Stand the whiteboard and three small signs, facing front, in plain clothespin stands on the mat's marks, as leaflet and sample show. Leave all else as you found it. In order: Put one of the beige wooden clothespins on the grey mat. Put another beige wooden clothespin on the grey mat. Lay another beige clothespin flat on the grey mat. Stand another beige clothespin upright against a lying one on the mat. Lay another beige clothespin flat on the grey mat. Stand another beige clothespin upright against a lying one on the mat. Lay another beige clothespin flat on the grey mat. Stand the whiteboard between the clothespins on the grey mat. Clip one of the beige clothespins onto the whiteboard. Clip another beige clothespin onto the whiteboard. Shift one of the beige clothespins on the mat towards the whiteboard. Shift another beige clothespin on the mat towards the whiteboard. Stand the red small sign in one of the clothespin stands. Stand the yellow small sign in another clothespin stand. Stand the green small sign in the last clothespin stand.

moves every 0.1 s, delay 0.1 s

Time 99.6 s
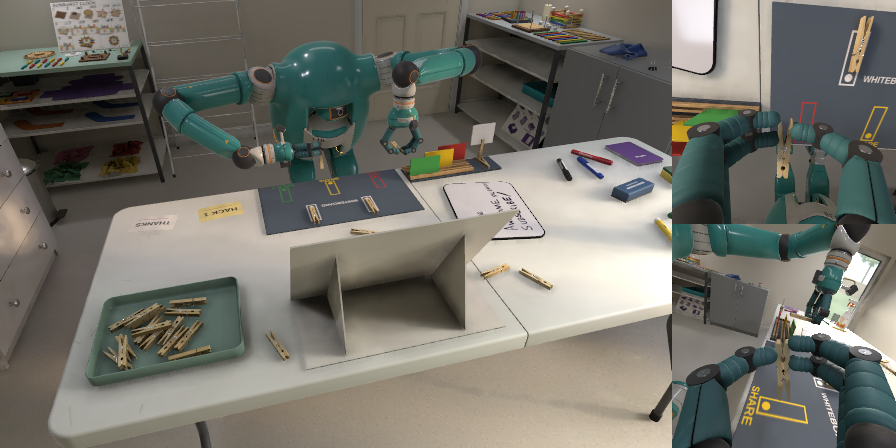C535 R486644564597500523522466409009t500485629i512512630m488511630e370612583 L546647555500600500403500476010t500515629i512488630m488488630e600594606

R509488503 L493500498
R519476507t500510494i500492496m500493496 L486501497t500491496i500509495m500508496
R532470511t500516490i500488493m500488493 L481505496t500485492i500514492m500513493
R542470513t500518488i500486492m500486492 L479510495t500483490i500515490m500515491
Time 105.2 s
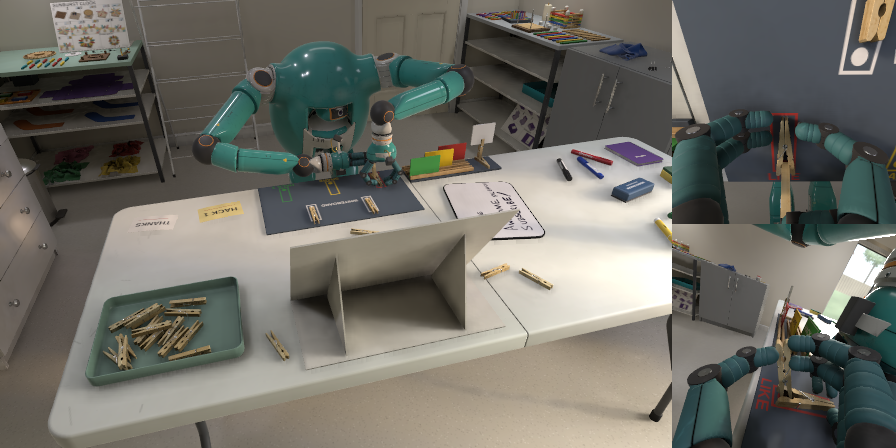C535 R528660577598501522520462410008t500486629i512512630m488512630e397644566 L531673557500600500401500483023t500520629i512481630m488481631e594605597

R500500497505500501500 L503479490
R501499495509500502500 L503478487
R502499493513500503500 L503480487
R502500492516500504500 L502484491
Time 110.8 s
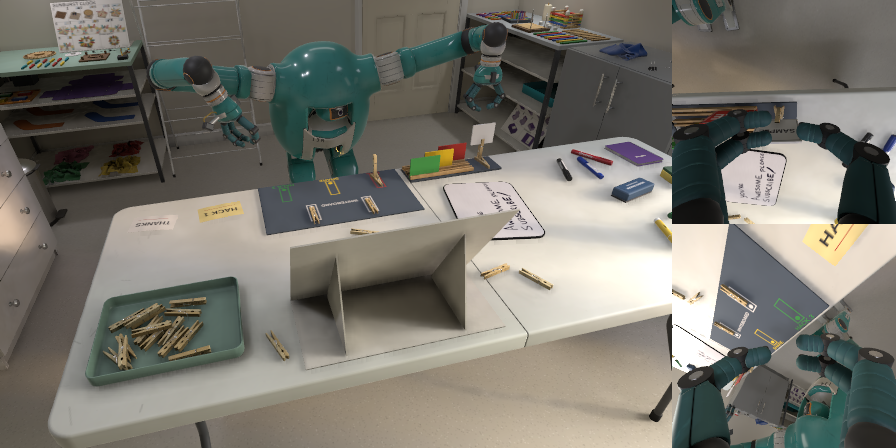C535 R433629538538592509418529549024t500479629i512520631m488520631e367593592 L623635611500600500596500527024t500521629i512480631m488480631e622597683

R465514487483461509500 L534500521500468500500
R466517487485460509500 L534501522500468500500
R466520487487460509500 L533503522500468500500
R467521488489459509500 L530511520500467500500e496504513
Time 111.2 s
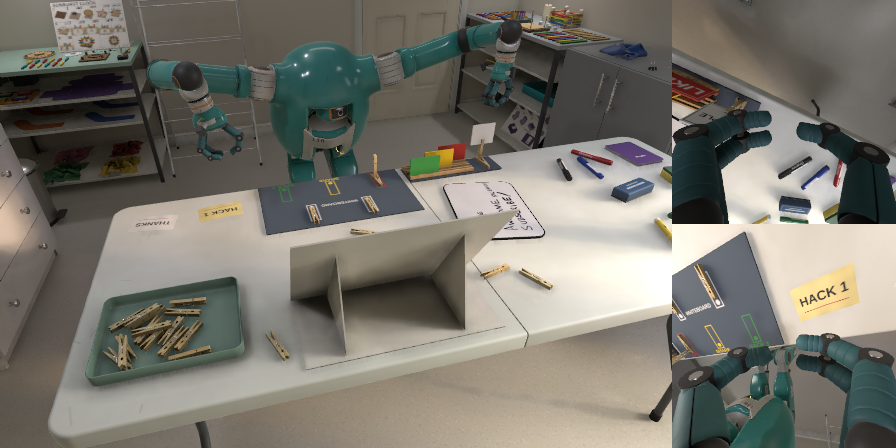C535 R417637532522598505403522488024t500479629i512520631m488520631e367594593 L638636620500600500573501569024t500521629i512480631m488480631e620597690

R468522488491459509500 L526520517501467500500e497505511
R471525489492459508500 L518530511500468500500
R473529490493459508500 L510536506500469500500
R480530493495462507500 L503535502500472499500
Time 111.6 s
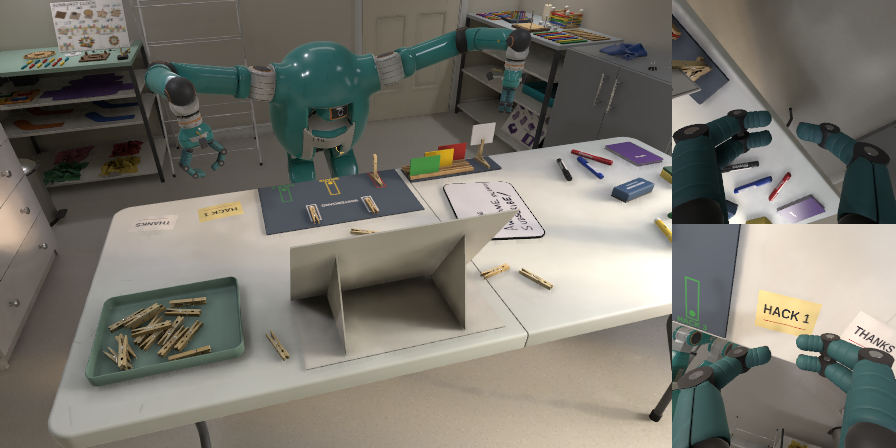C535 R405646528509600502422508438024t500479629i512520631m488520631e366595593 L646646625499600500537500593024t500521629i512480631m488480631e619598694

R488529495497467506500 L500531500500475499500
R495523497498476505500 L500523500500481500500e500503501
R499515499499485503500 L500515500500488500500
R500507500500492501500 L500507500499494500500
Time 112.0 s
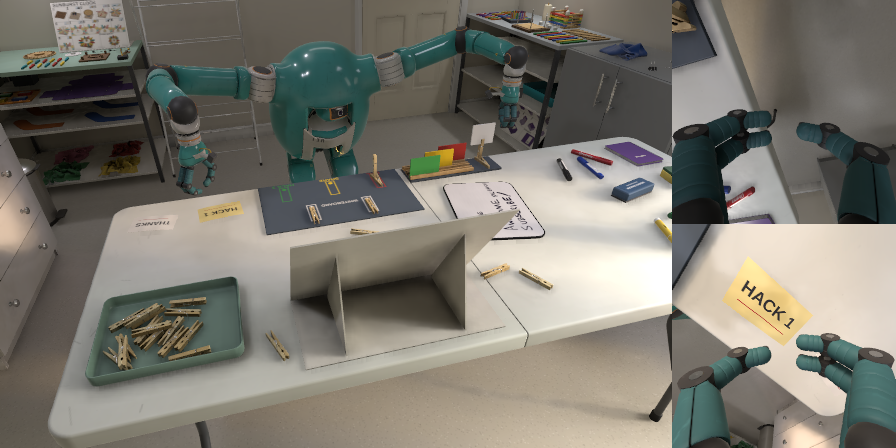C535 R400658526500600500457500410024t500479629i512520631m488520631e366597593 L646658626500600500503500600024t500521629i512480631m488480631e618599695

hold
hold
hold
B501500502
B504501510
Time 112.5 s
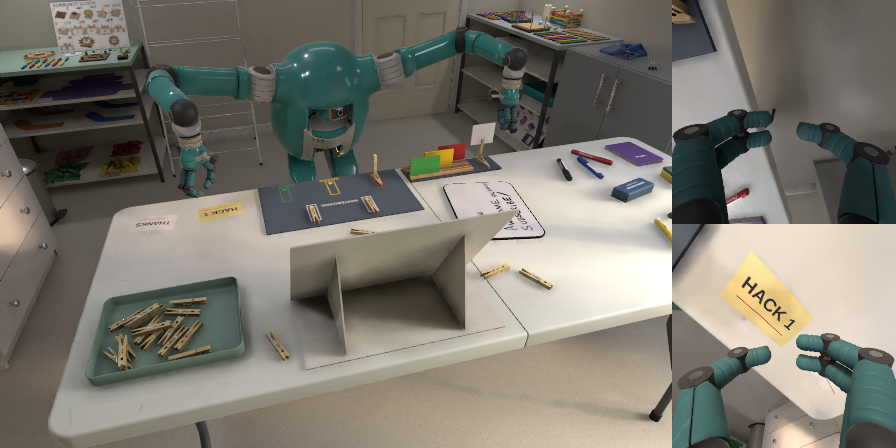C535 R400658526500600500459500409024t500479629i512520631m488520631e366597592 L646659626500600500501500600024t500521629i512480631m488480631e618599695

B509502521
R501500500 B514504532
B518505541
B521506550
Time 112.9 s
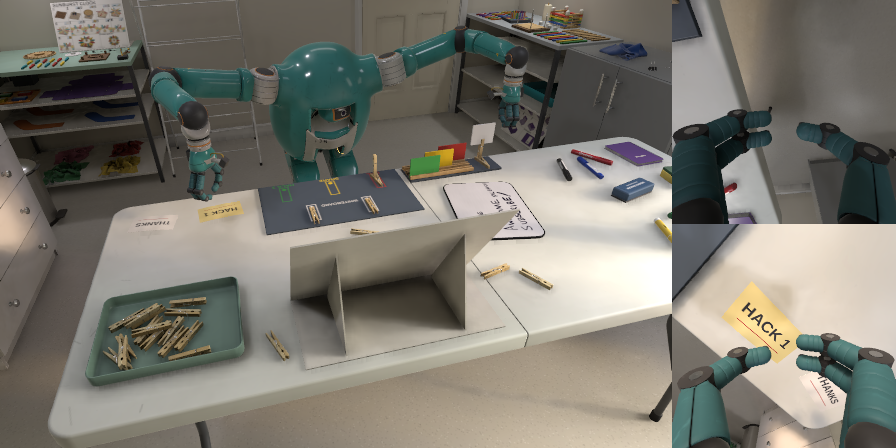C535 R414658516500600500466500406024t500479629i512520631m488520631e376597577 L651658634500600500494500600024t500521629i512480631m488480631e618599702

B524507558
B527508565
B530509571
B532510576
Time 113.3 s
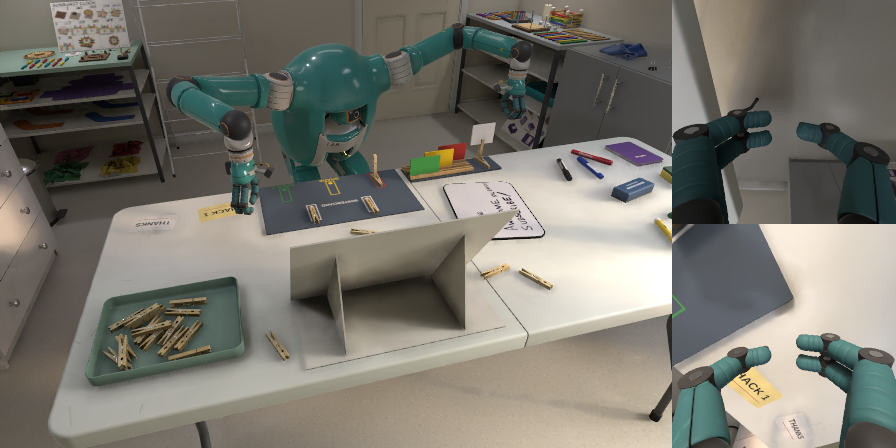C535 R444658499500600500481500402024t500479629i512520631m488520631e395597556 L660658652500600500479500598024t500521629i512480631m488480631e618599713

B533510578
B533510579
B532510579
B531510576
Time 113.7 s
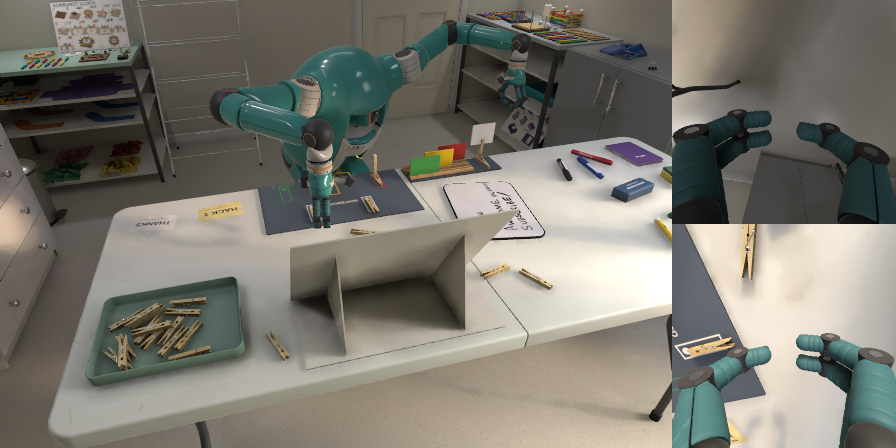C535 R501658481500600500507500400024t500479629i512520631m488520631e444597520 L669659686500600500454500589024t500521629i512480631m488480631e611599736

B530509573
B529508568
R500500500 B526508562
B523507554
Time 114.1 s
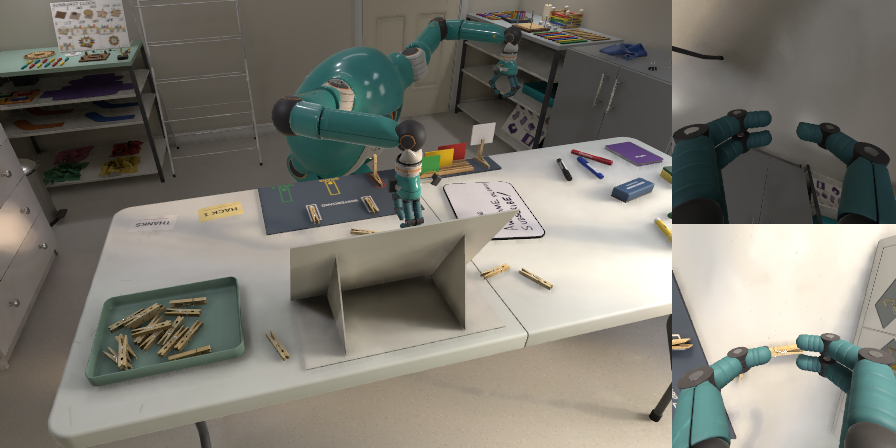C535 R550658478500600500529500404024t500479629i512520631m488520631e484597505 L670659714500600500436500576024t500521629i512480631m488480631e602599750

B519505545
B515504536
B511503526
B506502516
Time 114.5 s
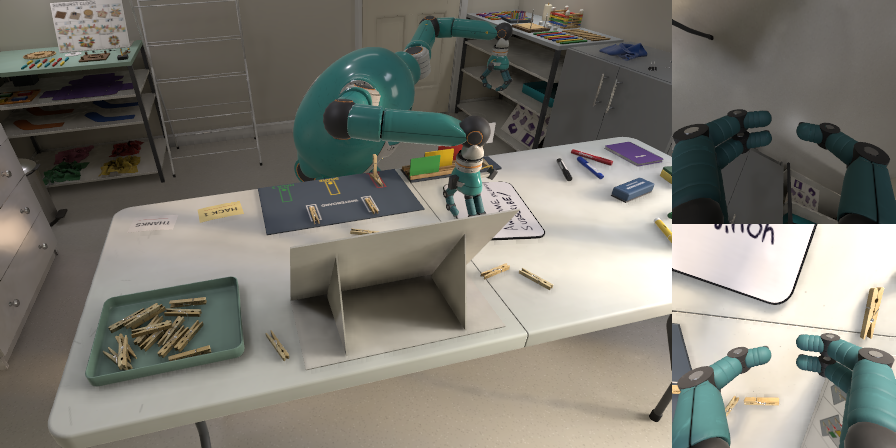C535 R576658481500600500540500408024t500479629i512520631m488520631e504597500 L668659730500600500427500568024t500521629i512480631m488480631e597599756

hold
hold
hold
hold
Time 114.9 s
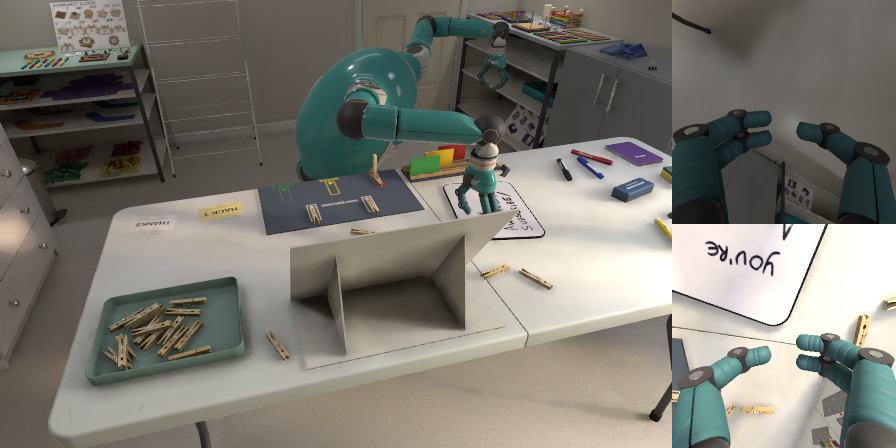C535 R582658483500600500543500409024t500479629i512520631m488520631e509597500 L667659734500600500425500566024t500521629i512480631m488480631e596599758

hold
hold
L500500500
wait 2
R505500489
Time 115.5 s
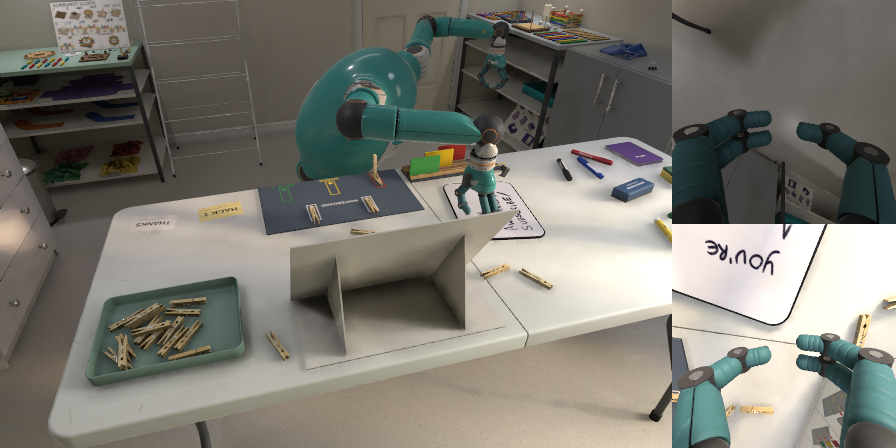C535 R582658483500600500543500409024t500479629i512520631m488520631e509597500 L667659734500600500425500566024t500521629i512480631m488480631e596599758

R510500477
R515501466
R518502460
R519507458
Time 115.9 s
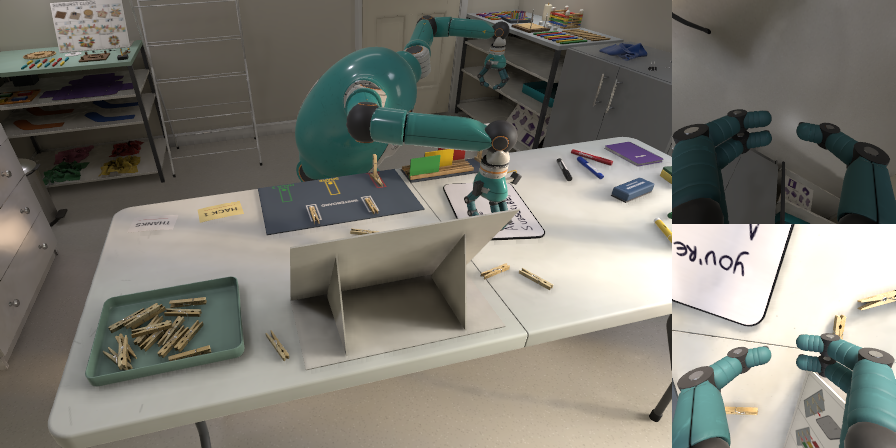C535 R588659469500600501542501409024t500479629i512520631m488520631e519600498 L667659734500600500425500566024t500521629i512480631m488480631e596599758

R519514460
R515522468
R510527478499499500500
R505523488
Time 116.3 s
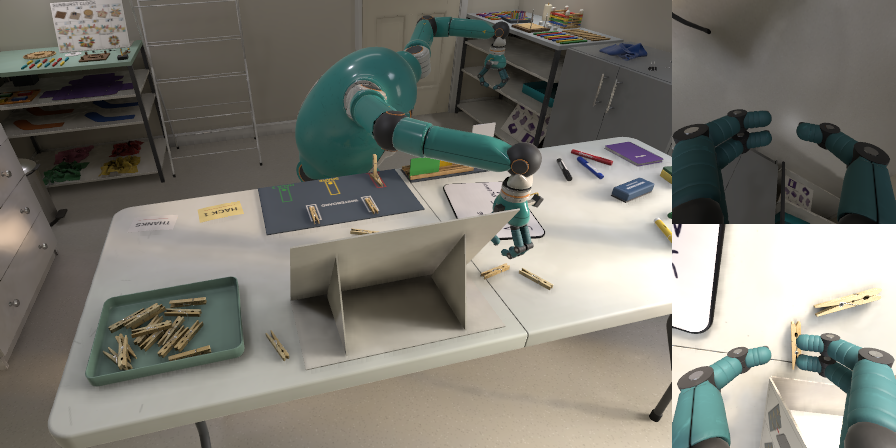C535 R594667455500600501543501410024t500479629i512520631m488520631e533606498 L667659734500600500425500566024t500521629i512480631m488480631e596599758

R502516495
R501508498
hold
hold
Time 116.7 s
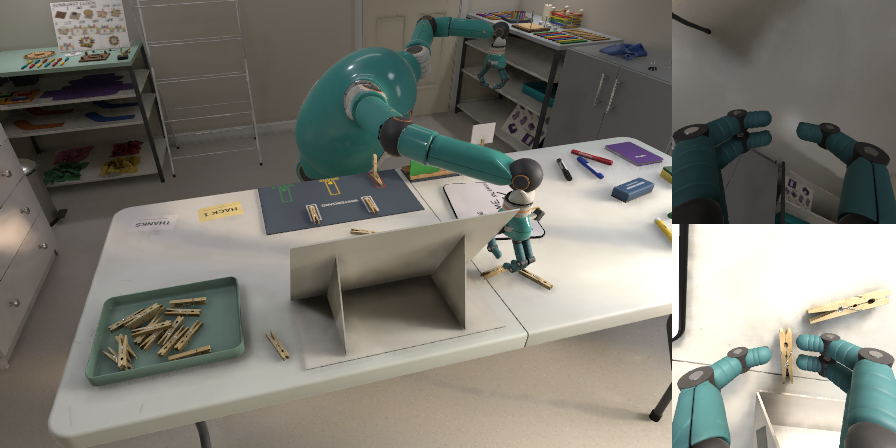C535 R595672454500600500543500410024t500479629i512520631m488520631e535608498 L667659734500600500425500566024t500521629i512480631m488480631e596599758

hold
R500500500
R501502499
R502503498500501500500
R503503498
R502503499
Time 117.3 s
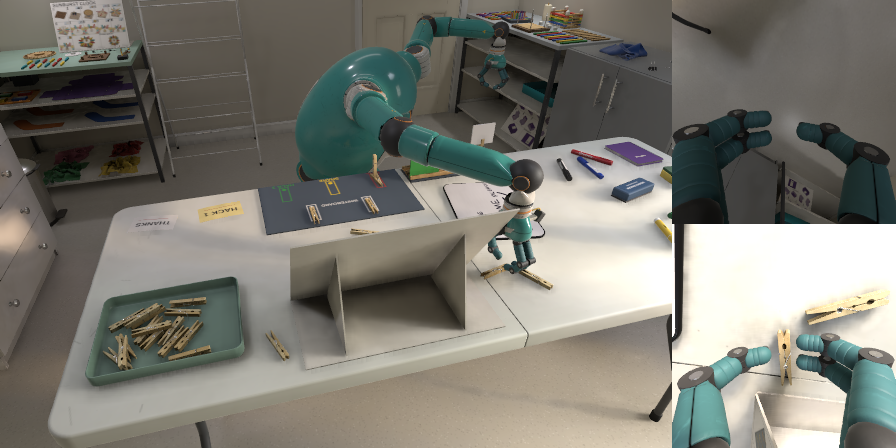C535 R596672453500600500542500409024t500479629i512520631m488520631e536609498 L667659734500600500425500566024t500521629i512480631m488480631e596599758

R502503499
R502504499
R501505499
R500506500
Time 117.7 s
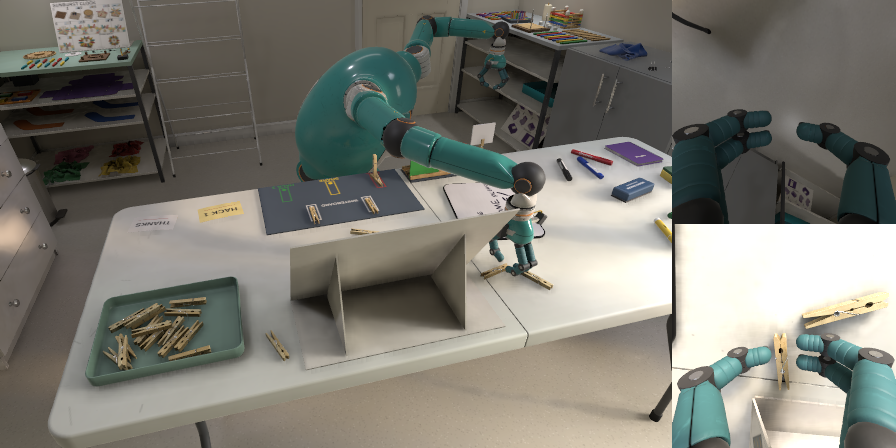C535 R596674453500600500542500409024t500479629i512520631m488520631e537610498 L667659734500600500425500566024t500521629i512480631m488480631e596599758

R499506500
R500505500
R500505500
R500506500
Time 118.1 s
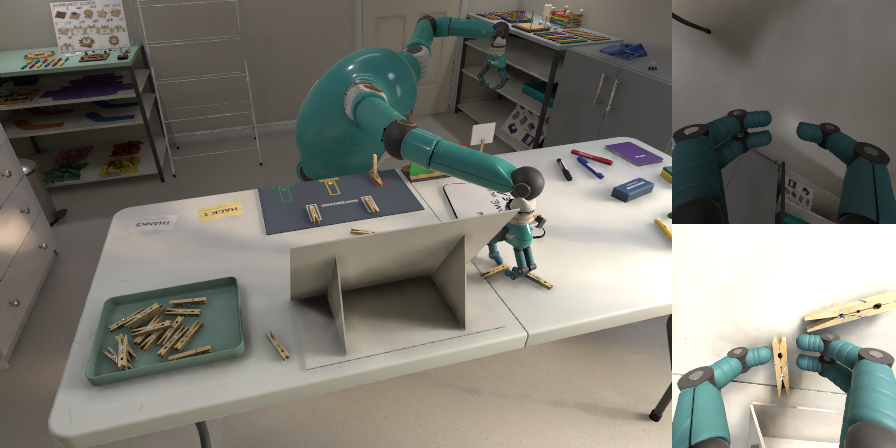C535 R596676453500600500542500409024t500479629i512520631m488520631e537611498 L667659734500600500425500566024t500521629i512480631m488480631e596599758

R500506500
R500500500
hold
hold
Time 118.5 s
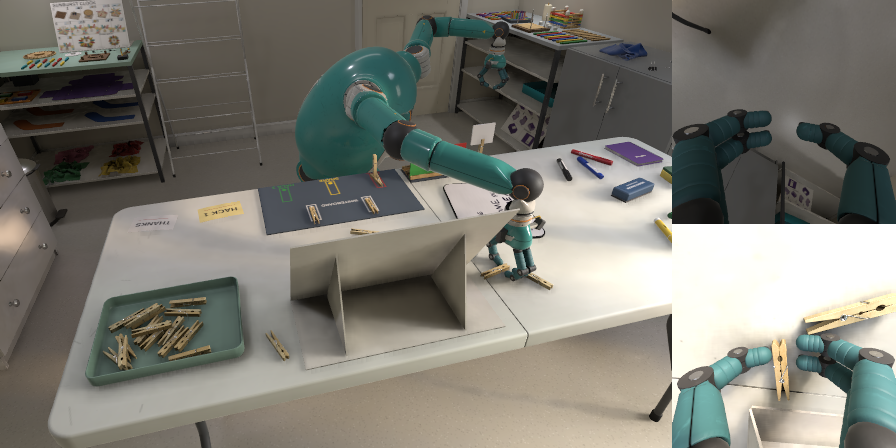C535 R596677453500600500542500409024t500479629i512520631m488520630e537611498 L667659734500600500425500566024t500521629i512480631m488480631e596599758

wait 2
R500500500
hold
R499500500i500501500
R498500500t500507500i500495500m500495500
Rt500506500
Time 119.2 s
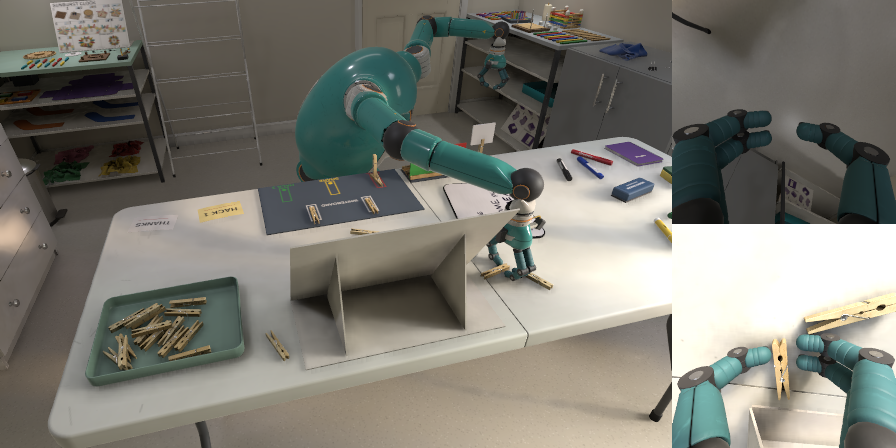C535 R596677453500600500542500409022t500480630i512519631m488519631e537611498 L667659734500600500425500566024t500521629i512480631m488480631e596599758

Ri500495500m500495500
Rt500503500i500495500m500495500
Ri500495500m500495500
Rt500498500i500495500m500495500
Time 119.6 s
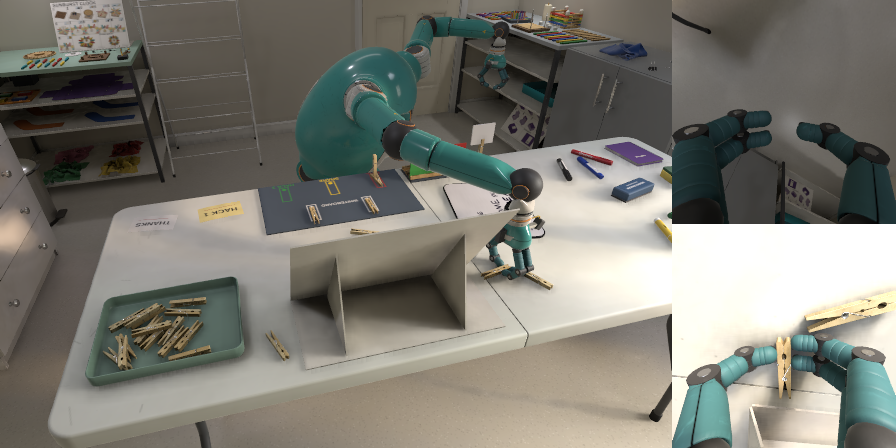C535 R596677453500600500542500409011t500485630i512513631m488513631e537611498 L667659734500600500425500566024t500521629i512480631m488480631e596599758

Rt500500499i500499499m500499499
Rt500503497i500499498m500499498
Rt500506497i500498498m500498498
Ri500497498
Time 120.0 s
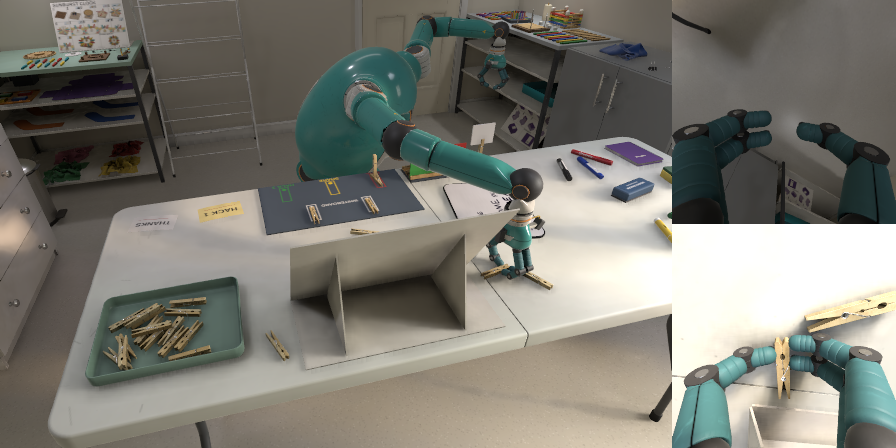C535 R596677453500600500542500409010t500485628i512512630m488512630e537611498 L667659734500600500425500566024t500521629i512480631m488480631e596599758

Rt500505498i500496498m500496498
hold
Ri500495498
Rm500495498
hold
R500494501
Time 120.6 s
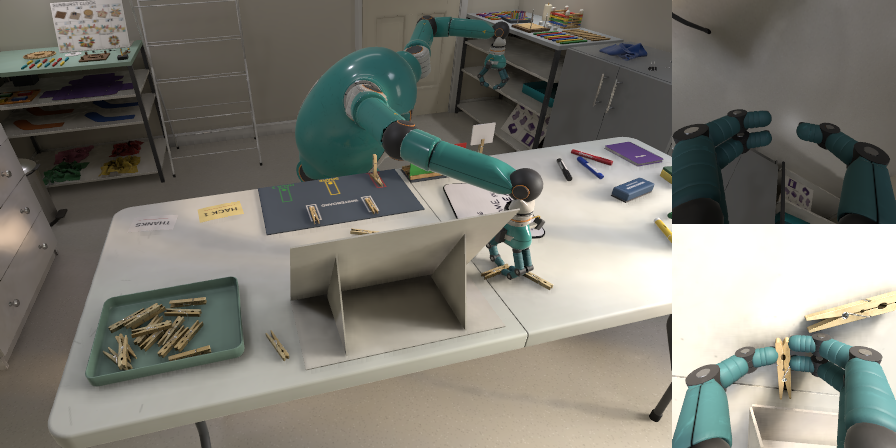C535 R596677453500600500542500409009t500486629i512512630m488512630e537611498 L667659734500600500425500566024t500521629i512480631m488480631e596599758

R500481503500501500500
R500467508500502500500
R500457518500504500500
R501452527500505500500
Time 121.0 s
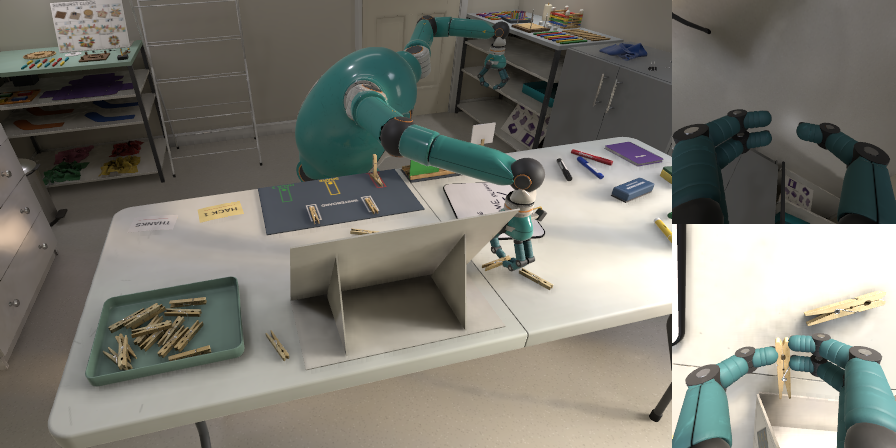C535 R596669455500600500541500409009t500485629i512512630m488512630e535607498 L667659734500600500425500566024t500521629i512480631m488480631e596599758

R502452533500505500500
R502454536500505500500
R501456538500505500500
R502460540501505500500
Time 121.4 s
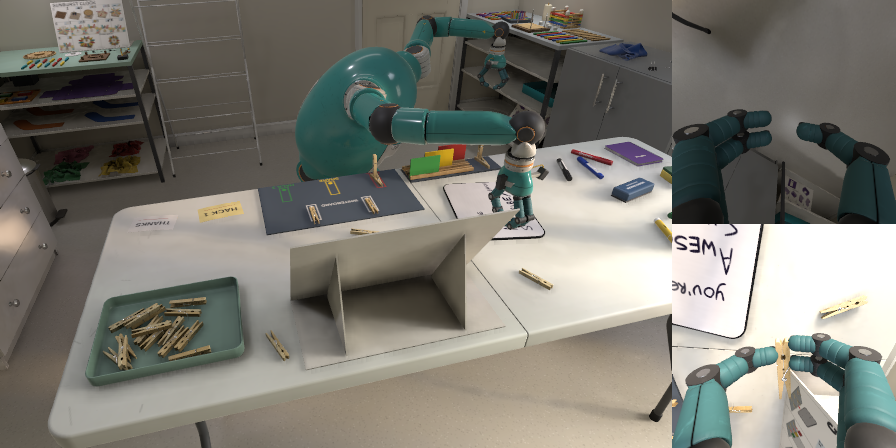C535 R597646470501600499533499406009t500485629i512512630m488512630e527598499 L667659734500600500425500566024t500521629i512480631m488480631e596599758

R503467545501506500500
R503477551501506501500e496488503
R503488555501505501500e498492502
R503495557501505500500e500496501
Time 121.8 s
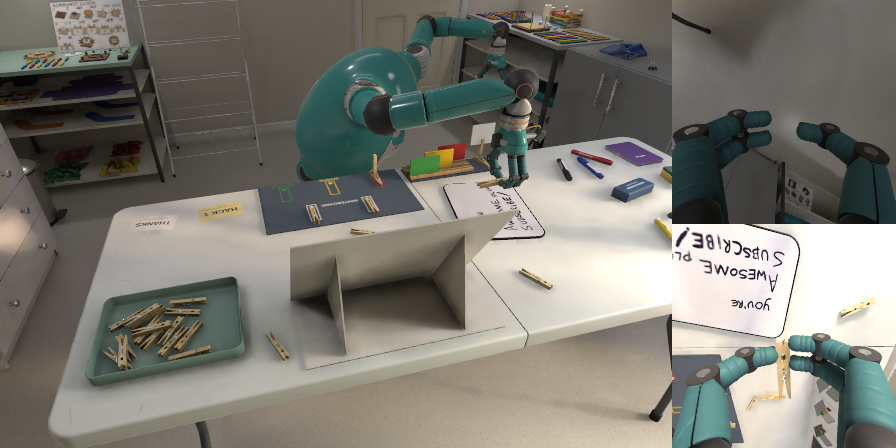C535 R598633491500600499525499403009t500485629i512512630m488512630e525593500 L667659734500600500425500566024t500521629i512480631m488480631e596599758

R504500558501505500500e504497501
R504500558501505500500e509495502
R504501559501505500500
R504500558501505500500
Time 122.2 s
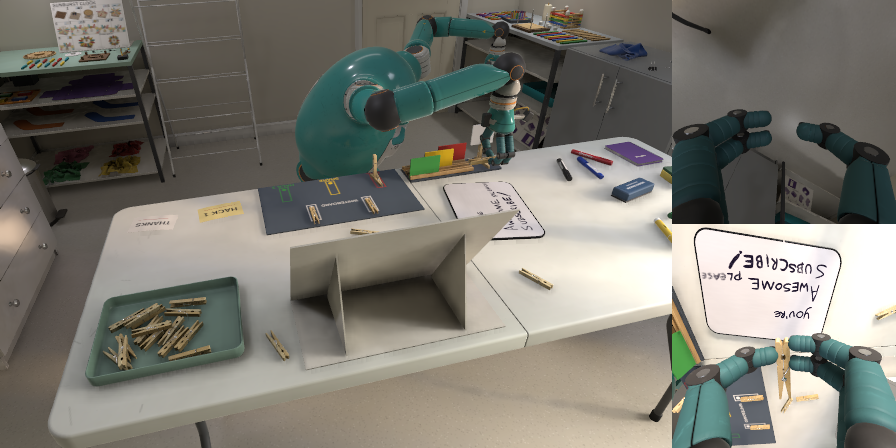C535 R599633516500600499518499402009t500485629i512512630m488512630e528592500 L667659734500600500425500566024t500521629i512480631m488480631e596599758

R504500558501506500500
R504501558501506500500
R504500557501505500500e529491509
R503500555501505500500
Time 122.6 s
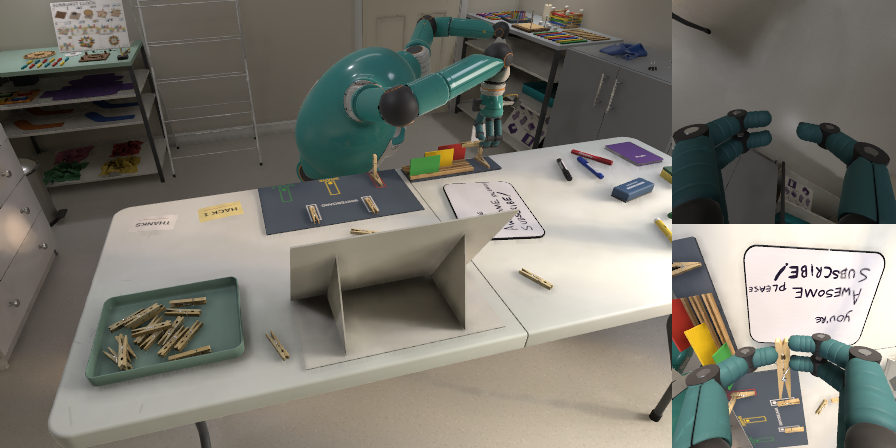C535 R600633542500600499510499401009t500485629i512512630m488512630e540589503 L667659734500600500425500566024t500521629i512480631m488480631e596599758

R503500550500505500500
R502501541501504500500
R502500529
R501500517501501500500
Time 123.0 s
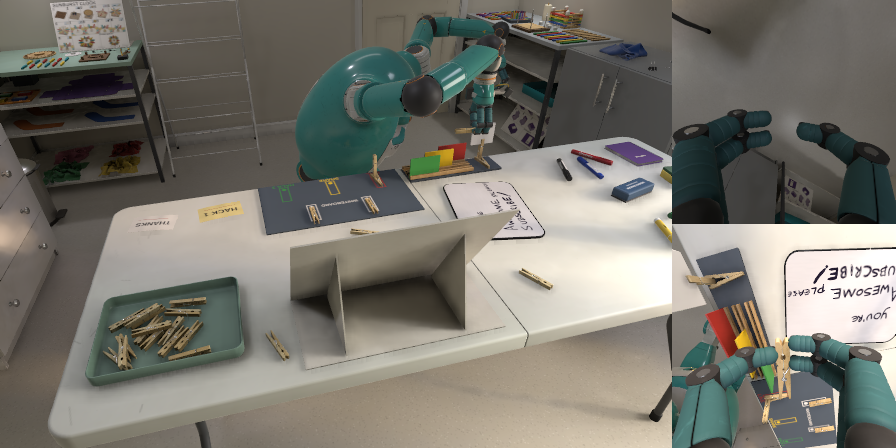C535 R601633562500600500504500400009t500485629i512512630m488512630e551586508 L667659734500600500425500566024t500521629i512480631m488480631e596599758

R501500507500501500500
R500500502
hold
hold
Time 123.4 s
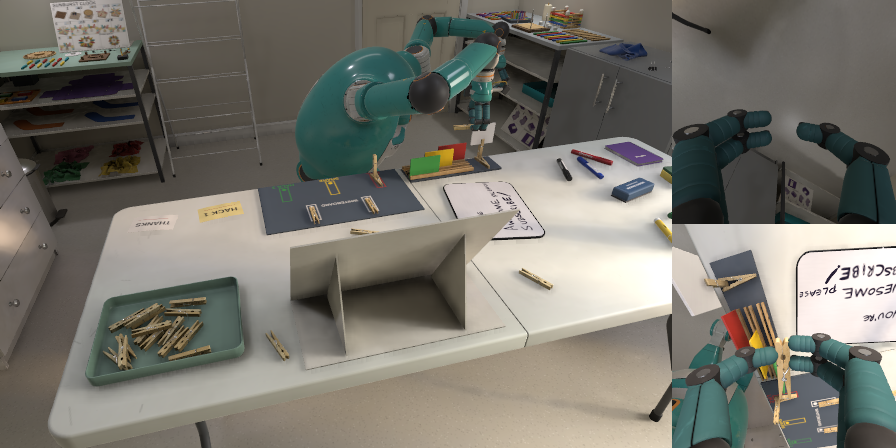C535 R601633565500600499503499400009t500485629i512512630m488512630e553586509 L667659734500600500425500566024t500521629i512480631m488480631e596599758

B500500499
B500500495
B500500490
B500500483
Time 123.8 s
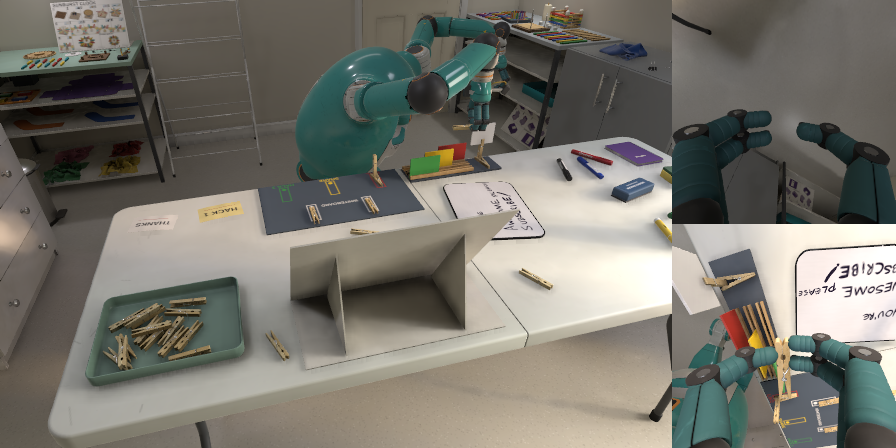C535 R600633564500600500501500400009t500485629i512512630m488512630e551586508 L668659732500600500426500567024t500521629i512480631m488480631e598599757

B500500477
B500500470
B500500465
B500500459
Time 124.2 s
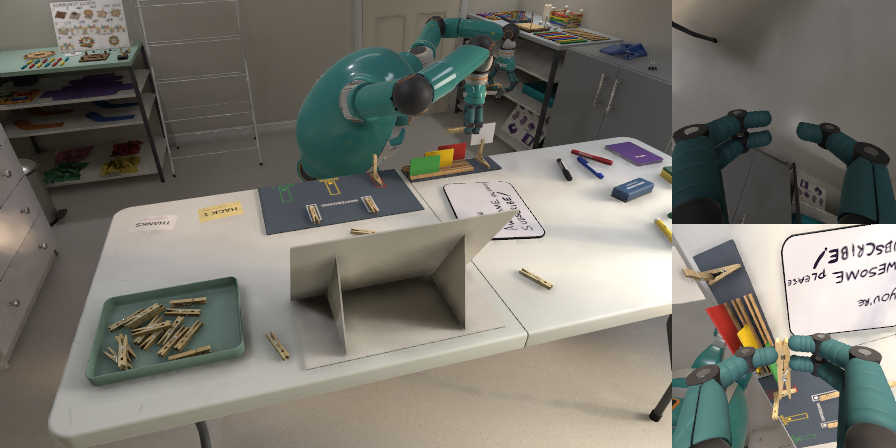C535 R593633557500600500492500400009t500485629i512512630m488512630e539586507 L675659719500600500432500574024t500521629i512480631m488480631e607599750

B500500454
B500500448
B500500443
B500500439
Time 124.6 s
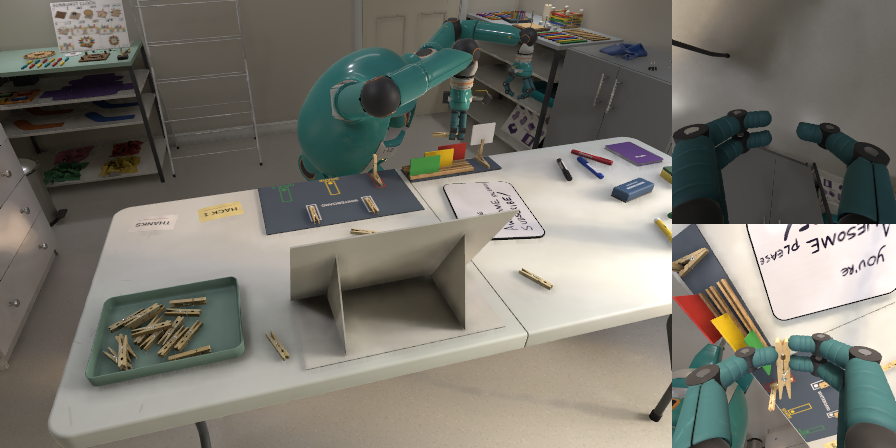C535 R579633548500600500477500403009t500485629i512512630m488512630e518586506 L685659694500600500444500583024t500521629i512480631m488480631e623599736

B500500434
B501500431
B501500427
B500500423
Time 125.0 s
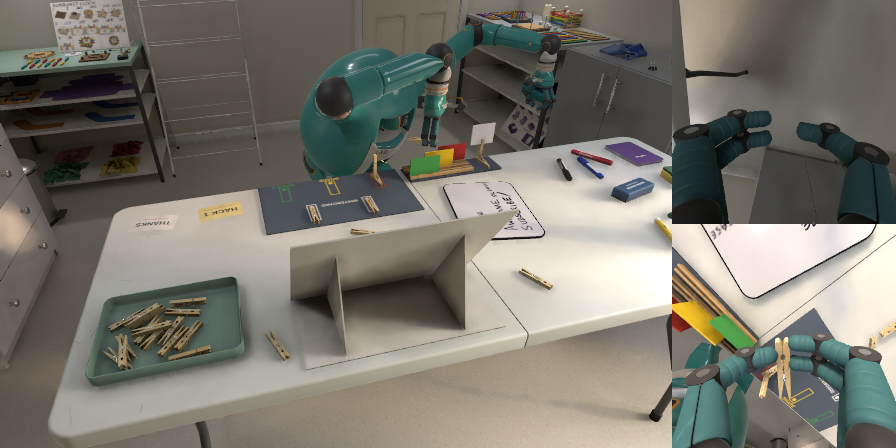C535 R559633538500600499458500409009t500485629i512512630m488512630e490586510 L693659659500600500463500593024t500521629i512480631m488480631e641599713

B500500421
B500500420
B500500418
B500500416
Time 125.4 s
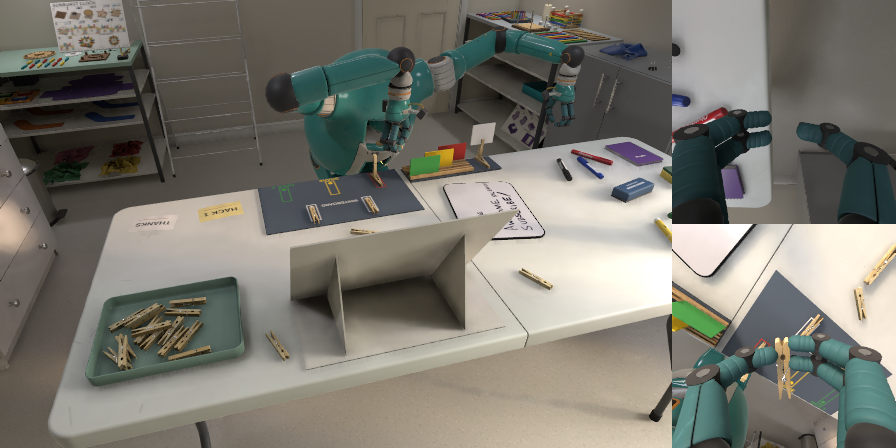C535 R533633532500600499437500422009t500485629i512512630m488512630e459586522 L692659618500600500486500599024t500521629i512480631m488480631e654599682

B500500415
B500500415
B501500415
B501500415
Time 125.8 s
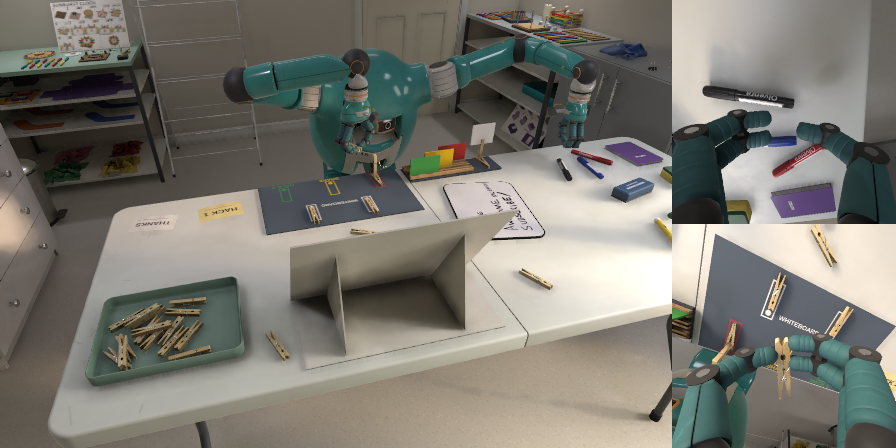C535 R508633533500600499421500439009t500485629i512512630m488512630e437586537 L683659581500600500509500600024t500521629i512480631m488480631e660599656

B500499417
B500499419
B500500421
B500500424
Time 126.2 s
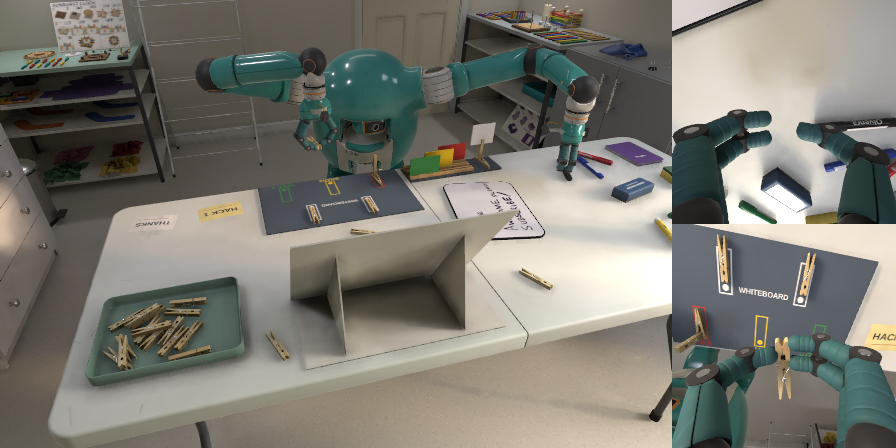C535 R478633542500600499407500463009t500485629i512512630m488512630e409586568 L659658539500600500536500593024t500521629i512480631m488480631e657599613

Rt500504499m500495497 B500500426
B500500429
B500500432
B500500437
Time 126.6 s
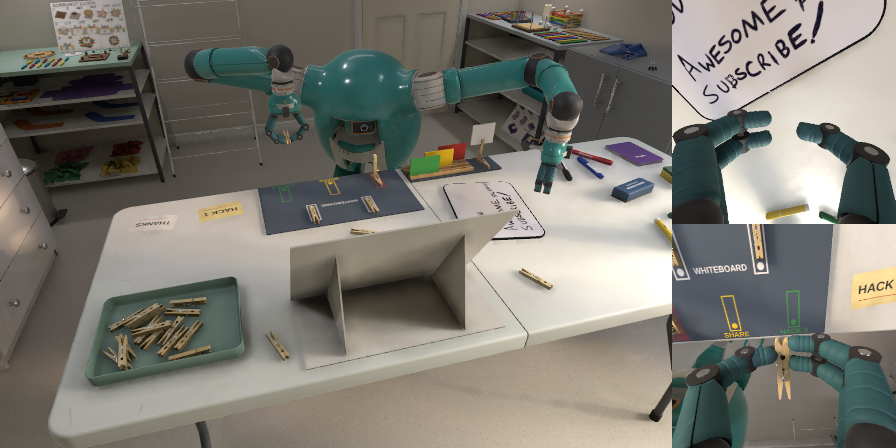C535 R458633554500600499401500484009t500485629i512512630m488511630e396586595 L634659512500600500556500583024t500521629i512480631m488480631e648599585

B500500442
B500500446
B500500452
B500500457
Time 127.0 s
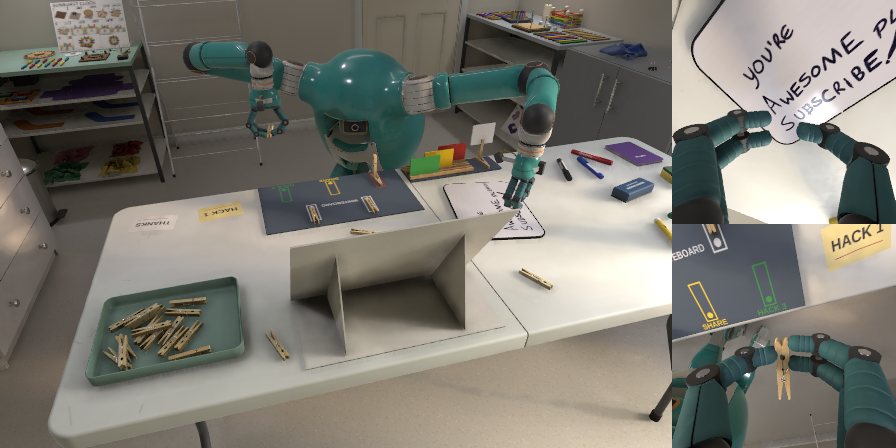C535 R444633566500600500400500501009t500485629i512512630m488511630e390586617 L611659495500600500569500573024t500521629i512480631m488480631e637599565

B500500462
B500500468
B500500474
B500500481
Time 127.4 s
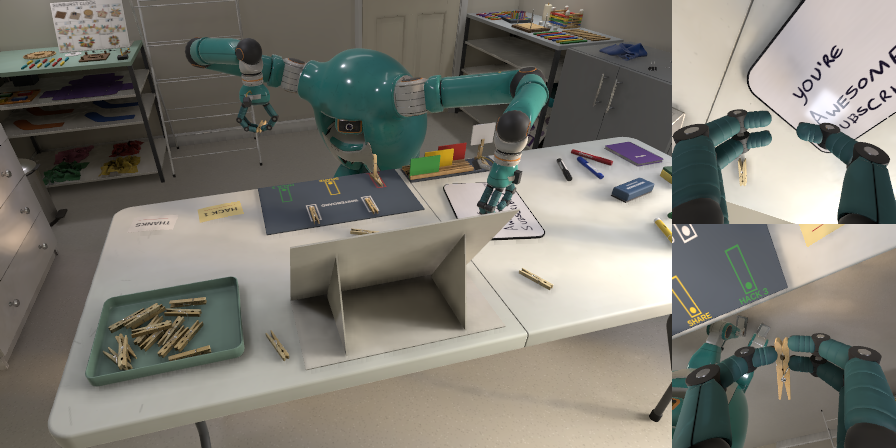C535 R437633575500600500401500511009t500485629i512512630m488511630e388586630 L595659487500600500576500565024t500521629i512480631m488480631e629599554

B500500487
B500500493
hold
hold
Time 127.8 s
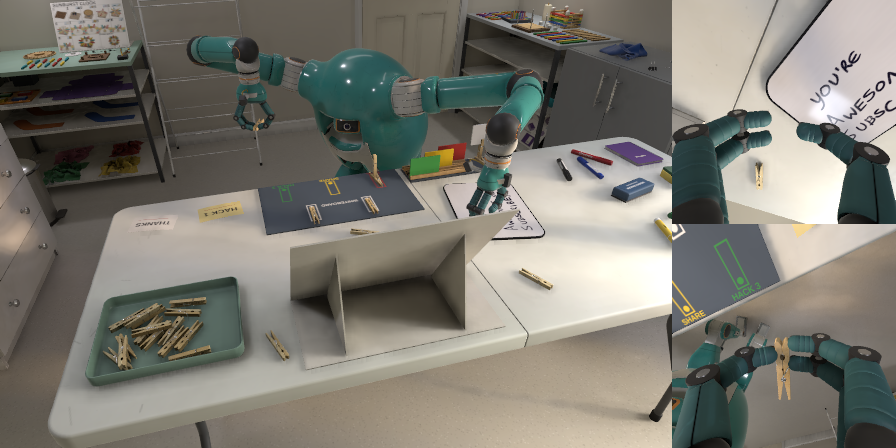C535 R435633577500600500401500513009t500485629i512512630m488511630e388586634 L592659485500600500577500563024t500521629i512480631m488480631e627599551

hold
hold
L505500487
L512500472
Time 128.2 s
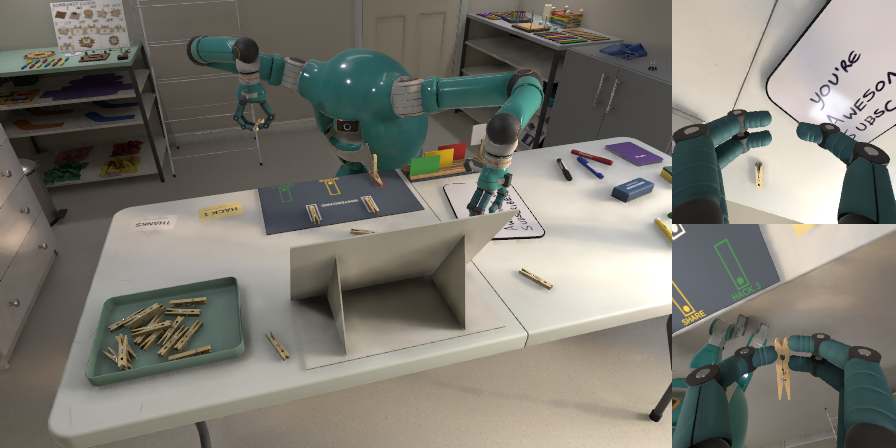C535 R435633577500600500401500513009t500485629i512512630m488511630e388586634 L592659485500600500577500563024t500521629i512480631m488480631e627599552

L517501459
L520501452
L521505449
L521511450
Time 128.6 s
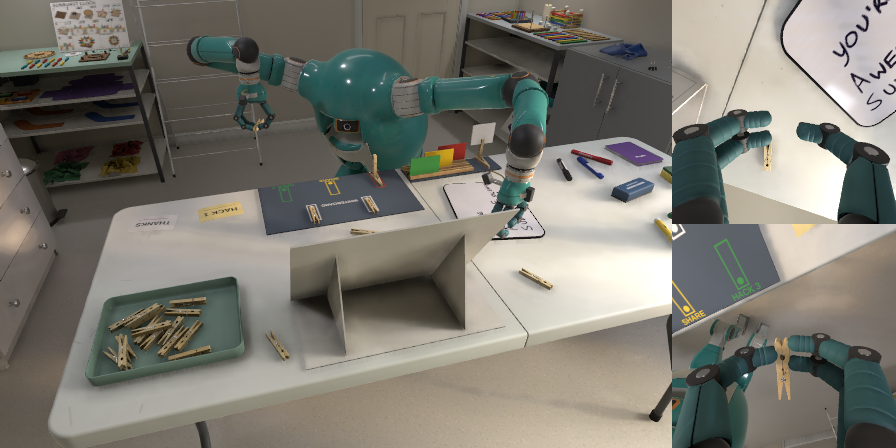C535 R435633577500600500401500513009t500485629i512512630m488511630e388586634 L600659466499600500577500564024t500521629i512480631m488480631e620597541

L517519458500501499500
L512525469
L508523481499500499500
L505517491
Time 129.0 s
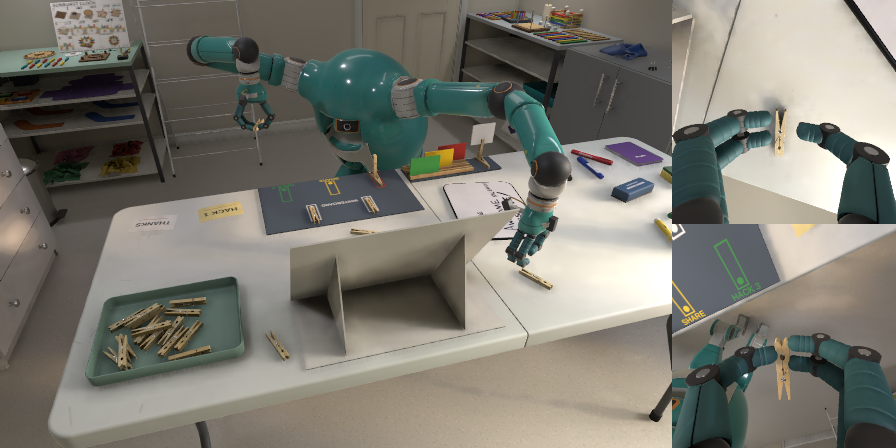C535 R435633577500600500401500513009t500485629i512512630m488511630e388586634 L607669450500600501578500563024t500521629i512480631m488480631e604599523

Rt500505497m500496498 L502509497
hold
hold
hold
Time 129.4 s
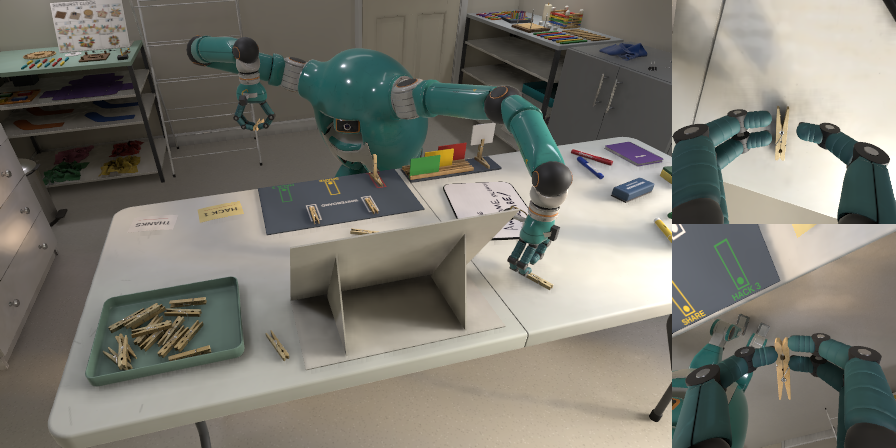C535 R435633577500600500401500513009t500485629i512512630m488511630e388586634 L607671449500600500578500563024t500521629i512480631m488480631e604600522

L500501501
L499503501
L499505501
L498505501500501500500
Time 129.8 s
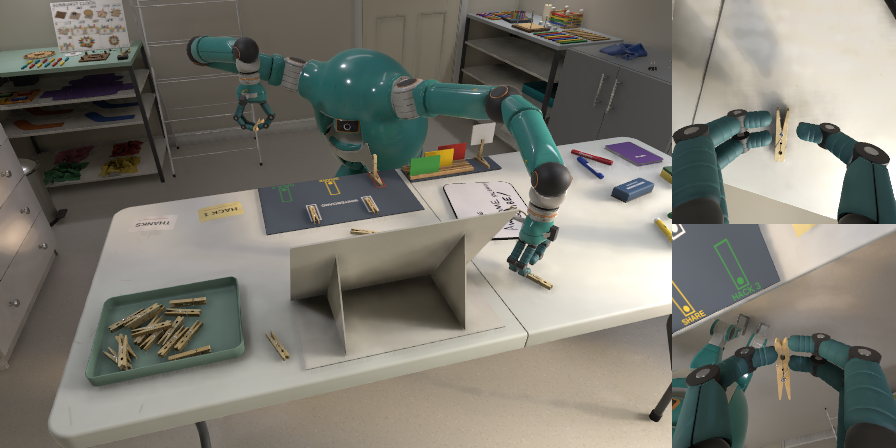C535 R435633577500600500401500513009t500485629i512512630m488511630e388586634 L607672449500600500577500563024t500521629i512480631m488480631e604600523

L498505501
L499505501
L500505501
L500505500
